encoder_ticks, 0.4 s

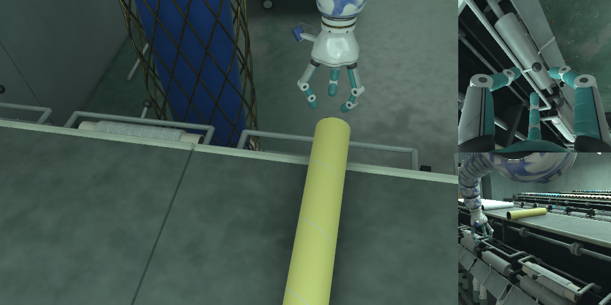R joints -29 35 -30 -5 1 -26 -30, 412 530 1136, 21 -1 -98, -47 88 -11, 54, tips 0 -35 146, 30 18 147, -30 17 147. Torso joints 777. Camera 1059 565 1767, -59 -25 -77, -25 96 -12
1716,2446,1702,1996,2055,1747,1709,54,0,-35,146,30,18,147,-30,17,147,777

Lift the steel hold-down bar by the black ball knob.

1729,2433,1692,2005,2015,1744,1712,37,0,-31,145,25,14,146,-24,14,146,778
